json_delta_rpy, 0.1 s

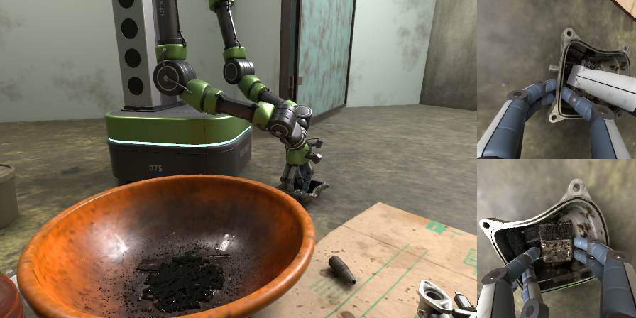R 459 -170 30, 5 -4 -100, -58 -81 1, 52, tips 0 -34 145, 12 35 146, -12 35 147. L 467 -103 36, 20 -33 -92, -33 -91 26, 4, tips 0 13 145, 12 -6 146, -12 -10 144. Camera 502 -1035 388, -25 92 -29, 96 26 -1

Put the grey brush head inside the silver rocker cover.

{"right": {"position": {"x": 0.0, "y": 0.1, "z": 9.8}, "grip": 0.44}, "left": {"grip": 0.07, "thumb": {"thumb_x": 0.0, "thumb_y": 1.7, "thumb_z": 0.1}, "index": {"index_x": 0.0, "index_y": -1.6, "index_z": 0.3}, "middle": {"middle_x": 0.0, "middle_y": -1.5, "middle_z": 0.1}}}
